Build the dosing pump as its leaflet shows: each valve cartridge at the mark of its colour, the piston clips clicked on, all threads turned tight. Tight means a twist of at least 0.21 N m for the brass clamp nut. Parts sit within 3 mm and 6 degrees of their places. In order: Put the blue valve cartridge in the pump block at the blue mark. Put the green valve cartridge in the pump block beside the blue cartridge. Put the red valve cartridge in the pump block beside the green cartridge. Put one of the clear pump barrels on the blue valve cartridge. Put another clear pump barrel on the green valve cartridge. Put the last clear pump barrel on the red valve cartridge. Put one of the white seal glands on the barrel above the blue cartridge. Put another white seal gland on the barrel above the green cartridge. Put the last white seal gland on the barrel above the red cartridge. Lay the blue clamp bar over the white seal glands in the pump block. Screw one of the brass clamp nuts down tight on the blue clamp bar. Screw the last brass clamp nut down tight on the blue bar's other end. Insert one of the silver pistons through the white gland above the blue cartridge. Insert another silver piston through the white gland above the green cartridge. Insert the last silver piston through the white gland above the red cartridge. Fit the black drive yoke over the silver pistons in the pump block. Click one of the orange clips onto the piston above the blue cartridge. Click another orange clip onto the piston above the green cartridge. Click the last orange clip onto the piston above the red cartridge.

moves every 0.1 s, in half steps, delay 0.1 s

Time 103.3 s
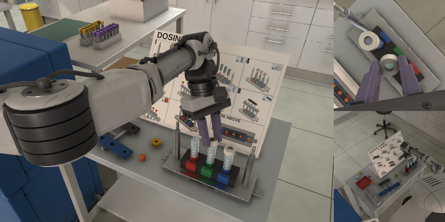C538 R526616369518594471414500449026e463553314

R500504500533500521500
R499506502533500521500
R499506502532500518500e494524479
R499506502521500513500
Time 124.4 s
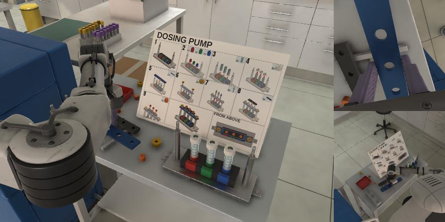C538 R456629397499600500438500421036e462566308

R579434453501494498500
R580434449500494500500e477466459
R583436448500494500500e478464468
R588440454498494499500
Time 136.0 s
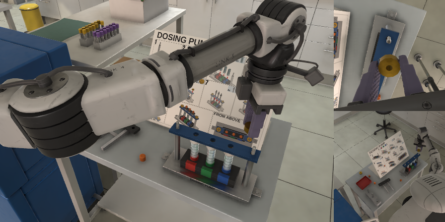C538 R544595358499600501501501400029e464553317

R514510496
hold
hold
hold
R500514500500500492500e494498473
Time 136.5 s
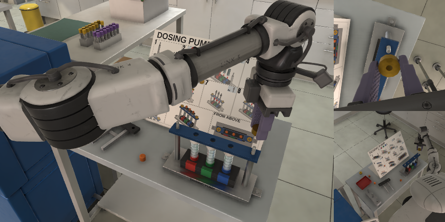C538 R547597357500600500501500400029e465553321

R497528501501500484500
R496536501500500481500
R497534503501500482500
R497530503
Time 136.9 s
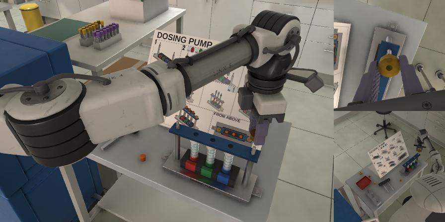C538 R546601357509600500501500400029e463554313

R497524501501498496500
R500516500
R502512501
R504506499499500502500
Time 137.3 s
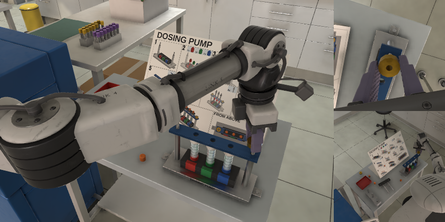C538 R546606357514599500502500400029e462557309

R506506500500500506500
R504508499499502516500
R500508500499502525500
R497502501499500518500
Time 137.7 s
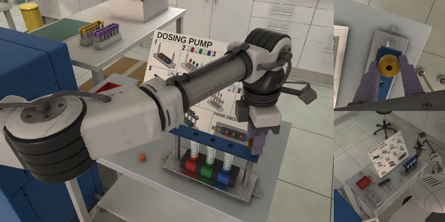C538 R547608357508600500501500400029e464558313

R497500501500500508500
hold
hold
R499506502
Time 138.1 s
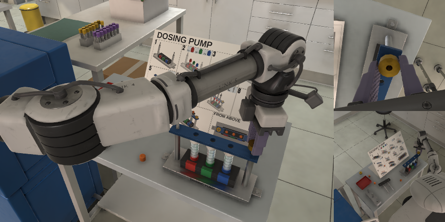C538 R547608357500600500501500400029e465559319

R499512502
R500514500
R499510502
R497508501
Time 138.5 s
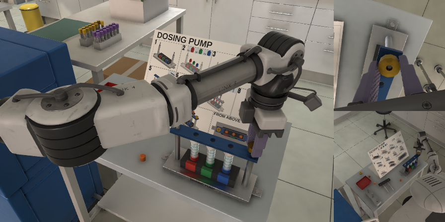C538 R547610357500600500501500400029e465560319

R497508501
hold
hold
R499504502500544500500e500496500
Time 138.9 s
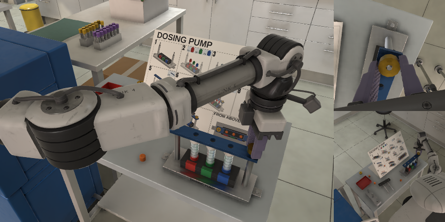C538 R547611357500600500501500400029e465560319

R499504502500588500500
R499504502500612500500e500498500
R499504502499614497500
R497504501499614497500
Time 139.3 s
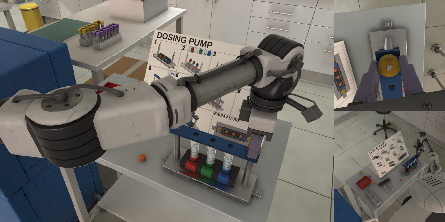C538 R547611357500600500454500411029e465560319

R497504501498614499500e500498500
R497504501500614500500
R497504501500614500500
R498504499498616499500e500498500
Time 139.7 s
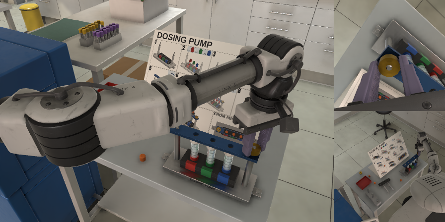C538 R547611357500600500404500472029e465559319

R498504499498616499500
R496504501498614499500
R496504501498614499500e499498497
R496504501500614500500
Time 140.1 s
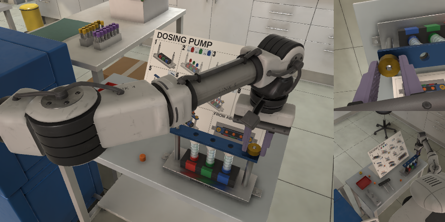C538 R547611357500600500413500550029e465559319

R496504501500616500500
R496504501498616499490e499496497
R496504501498614499500
R496502501500614500500
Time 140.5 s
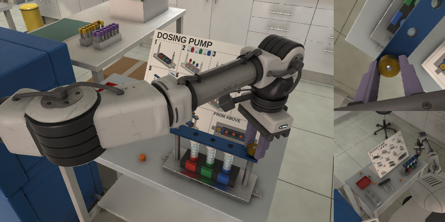C538 R547611357500600500486500599029e465558319

R496502501500614500500e501498498
R497502501498614499500
R499502502498614499500
R497502501498614499500e500496500
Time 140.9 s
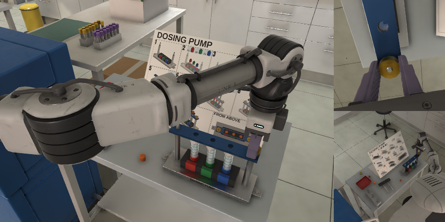C538 R547611357500600500553500585028e465558319

R498502499498614499500
R498502499498614499500
R498502499498614499500e499496497
R498502499498614499500
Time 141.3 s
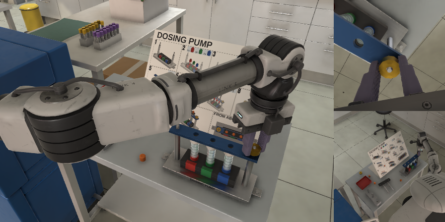C538 R547611358500600501599500510027e465557319

R496502499496604499510
R496506499498554499500
R496508499498494499500e499498496
R496508499499440502500e499500497
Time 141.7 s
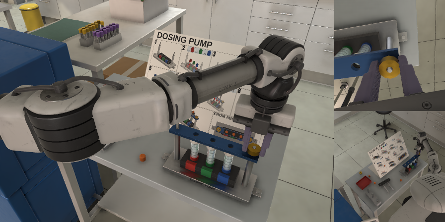C538 R547612358500600501591500458031e465557319

R500502500499408502500
R500502500501394503500
R500500500502390501500e501498498
R501500498502390501500
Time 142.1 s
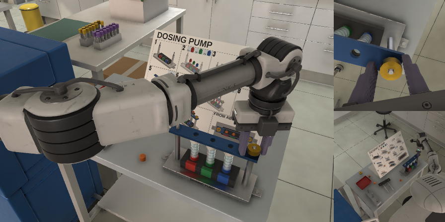C538 R547612358500600500599500511037e465558319

R500498500499392502500
R500500500499392502500
R499500502501390503500e500502500
R501502498501390503500
